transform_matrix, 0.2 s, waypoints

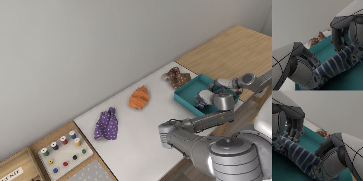R 470 -340 862, 22 18 -96, 96 12 24, 14, tips 16 37 133, 25 67 135, 7 66 135, -11 62 131. L 469 -244 862, 21 -18 -96, -97 12 -23, 7, tips 16 -37 134, 25 -64 135, 6 -57 135, -11 -61 131. Base. Camera 46 549 1783, 58 -41 -70, -62 -79 -5
right matrix: -0.153 0.965 0.215 0.470 0.978 0.116 0.176 -0.340 0.145 0.237 -0.961 0.862; gripper: 0.014; thumb: 0.016 0.037 0.133; index: 0.025 0.067 0.135; middle: 0.007 0.066 0.135; ring: -0.011 0.062 0.131
left matrix: -0.154 -0.966 0.209 0.469 -0.978 0.118 -0.175 -0.244 0.144 -0.232 -0.962 0.862; gripper: 0.007; thumb: 0.016 -0.037 0.134; index: 0.025 -0.064 0.135; middle: 0.006 -0.057 0.135; ring: -0.011 -0.061 0.131
base: 0.000 0.000 0.000

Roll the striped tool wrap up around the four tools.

right matrix: -0.156 0.971 0.179 0.459 0.976 0.124 0.179 -0.340 0.152 0.203 -0.967 0.858; gripper: 0.012; thumb: 0.016 0.038 0.133; index: 0.025 0.066 0.135
left matrix: -0.157 -0.972 0.173 0.459 -0.976 0.126 -0.176 -0.244 0.149 -0.197 -0.969 0.857; gripper: 0.004; thumb: 0.016 -0.039 0.133; index: 0.025 -0.064 0.134; middle: 0.007 -0.055 0.134
